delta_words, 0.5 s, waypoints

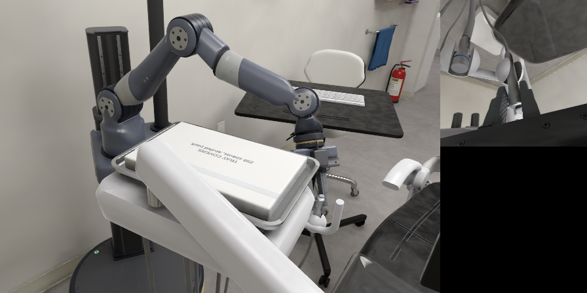R 233 493 650, 14 83 -54, 97 1 26, 21. Camera 1528, 1 48 88, 100 -3 0

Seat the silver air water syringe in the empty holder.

R left 1 up 1 tipaway 0 open 23
